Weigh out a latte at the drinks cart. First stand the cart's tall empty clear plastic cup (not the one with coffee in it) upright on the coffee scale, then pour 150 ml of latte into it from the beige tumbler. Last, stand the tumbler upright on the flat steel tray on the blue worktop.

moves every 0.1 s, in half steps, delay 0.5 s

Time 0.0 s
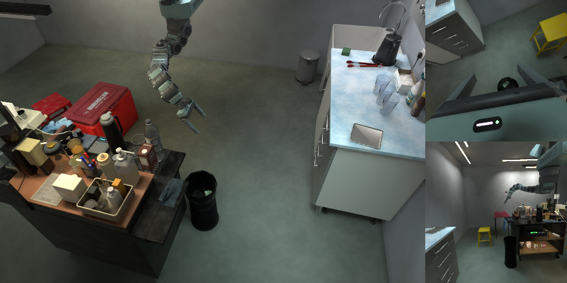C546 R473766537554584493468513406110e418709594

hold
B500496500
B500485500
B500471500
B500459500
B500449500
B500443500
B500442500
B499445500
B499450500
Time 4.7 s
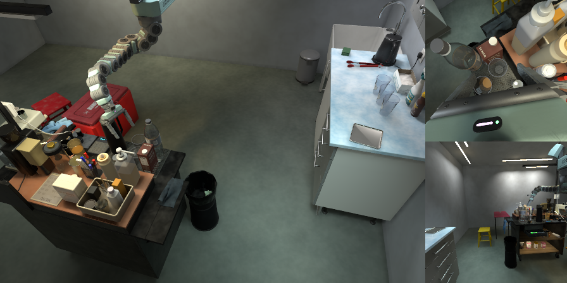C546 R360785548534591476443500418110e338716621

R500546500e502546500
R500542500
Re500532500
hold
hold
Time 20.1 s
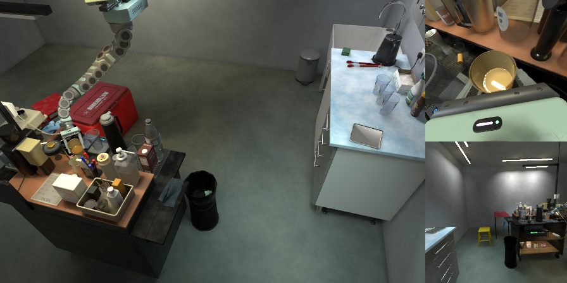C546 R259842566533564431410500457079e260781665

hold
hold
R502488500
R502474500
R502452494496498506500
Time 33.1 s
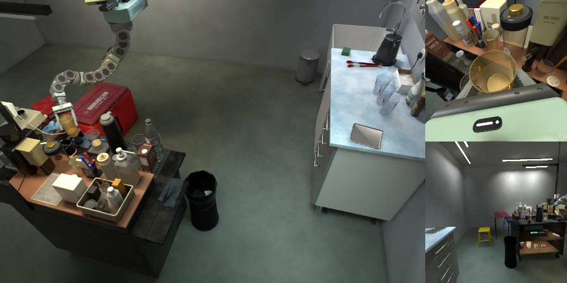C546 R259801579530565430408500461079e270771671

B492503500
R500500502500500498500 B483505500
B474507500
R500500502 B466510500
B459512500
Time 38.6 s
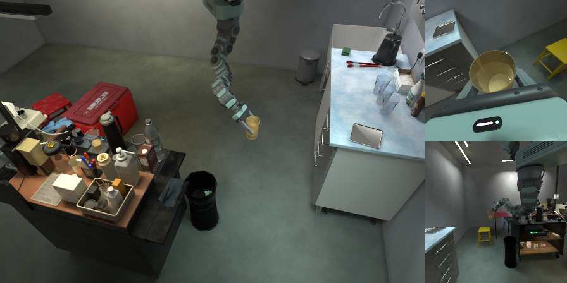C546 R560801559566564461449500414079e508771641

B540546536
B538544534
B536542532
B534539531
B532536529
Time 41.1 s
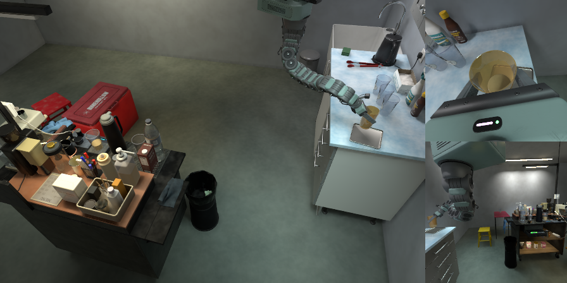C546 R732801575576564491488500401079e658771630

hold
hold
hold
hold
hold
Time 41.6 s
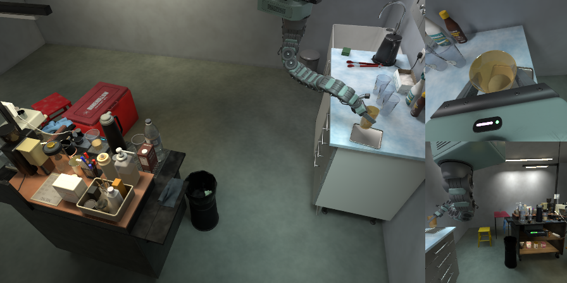C546 R732801575576564491488500401079e658771630

hold
hold
hold
hold
hold
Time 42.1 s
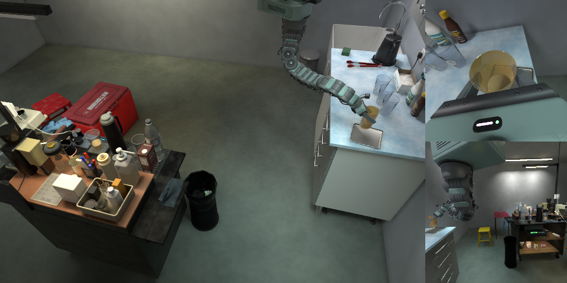C546 R733801575576564491488500401079e658771630

hold
hold
hold
hold
hold
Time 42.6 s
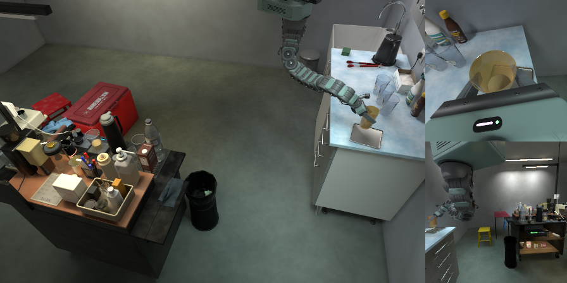C546 R732801575576564491488500401079e658771630

R508508488
R515520475
R519536463
R521550461
R513550470
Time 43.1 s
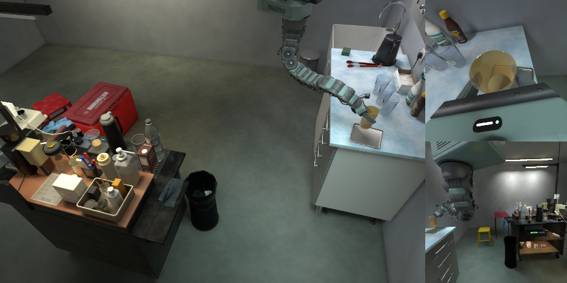C546 R733801575576564491488500401079e658771630

R505536484
R502520494
hold
hold
hold
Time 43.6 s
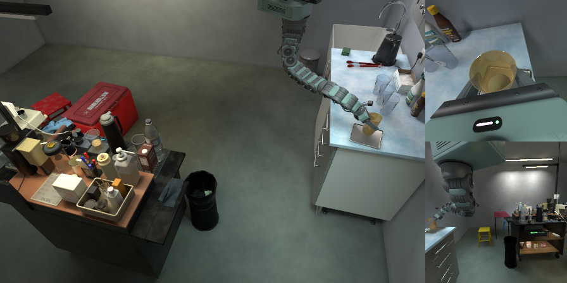C546 R737811567576564492489501401079e654769622

hold
hold
hold
R500498498
hold
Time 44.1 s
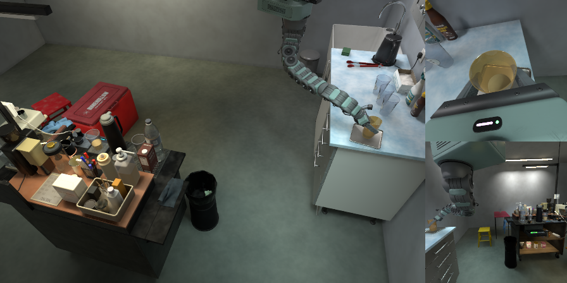C546 R738814566576564491488500401079e653770620

hold
hold
hold
R500502500
R500506500
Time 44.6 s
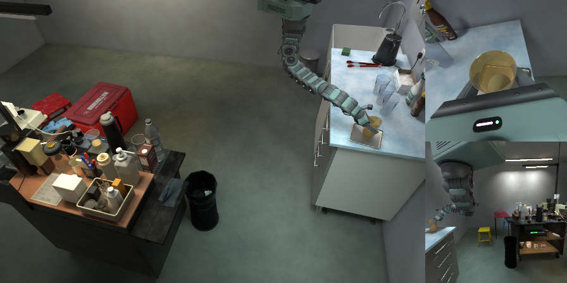C546 R738814566576564491488500401079e653770620

R500508500
R500498500
R498498500
hold
hold
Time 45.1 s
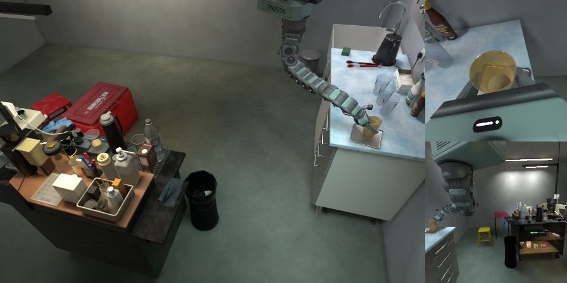C546 R738815566576564491488500401079e653770620

hold
hold
R500500500500500500531
hold
hold
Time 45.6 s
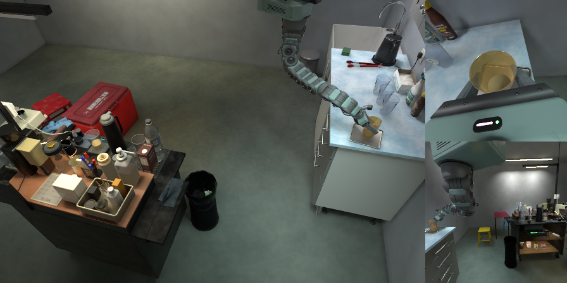C546 R737815566576564491488500401079e653771620

hold
hold
hold
hold
hold
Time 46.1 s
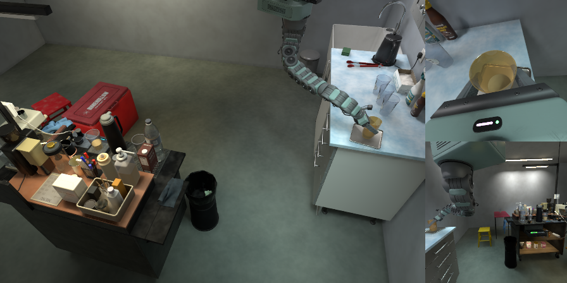C546 R737815566576564491488500401079e653771620

hold
R494492500
R486480501
R472466503
R462450505
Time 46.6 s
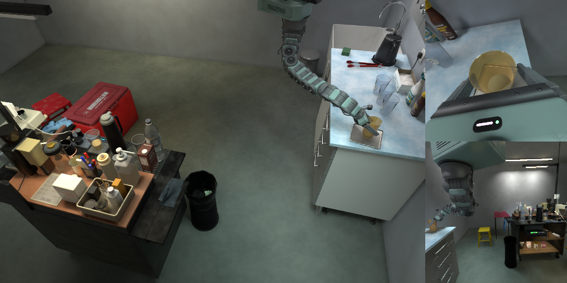C546 R737815566576564491488500401110e653771620

R454436506
R448430506
R444428506
R446426506e464460495
R450430506e456450496
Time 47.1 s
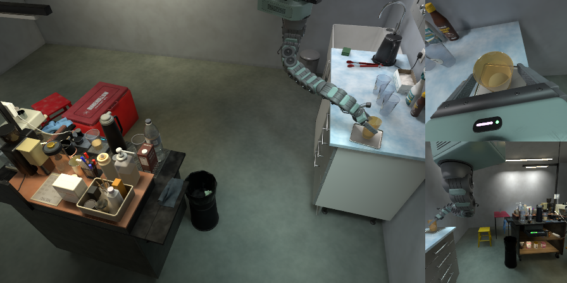C546 R733809566576564491488500401110e652770621

R452436506e458456496
R464448503e468468493
R476466503
R486484503
hold
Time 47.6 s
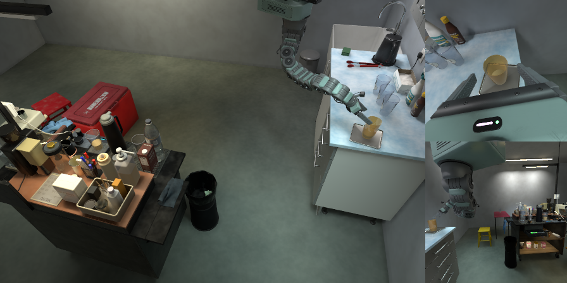C546 R719790568576564490487500401110e647765623

hold
hold
hold
hold
hold
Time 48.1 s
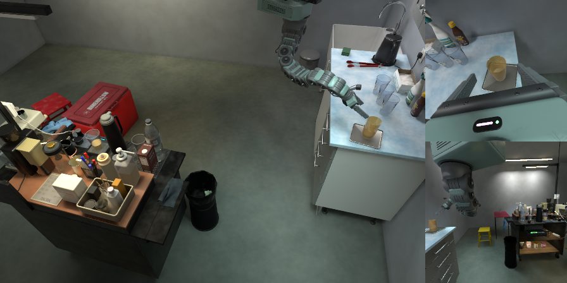C546 R712781569576564491488500401110e640758622

hold
hold
hold
hold
hold
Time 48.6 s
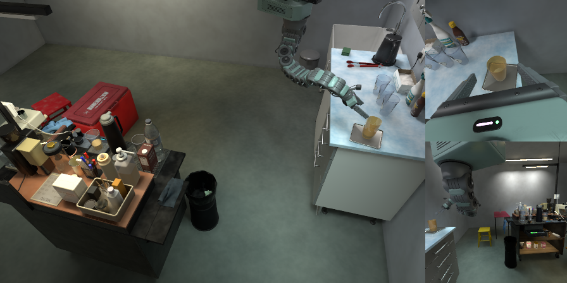C546 R712781569576564491488500401110e640758621

hold
hold
hold
hold
hold
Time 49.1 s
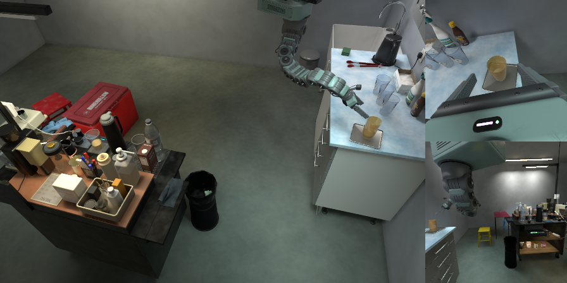C546 R712781569576564491488500401110e640758621

hold
hold
hold
hold
hold
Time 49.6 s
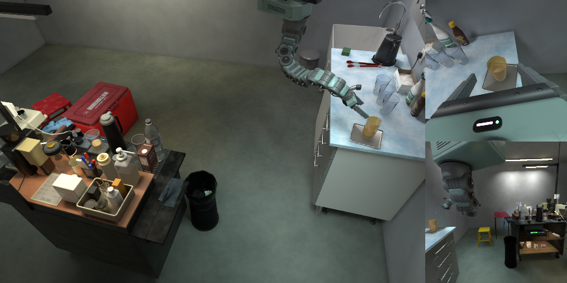C546 R712781569576564491488500401110e640758621

done
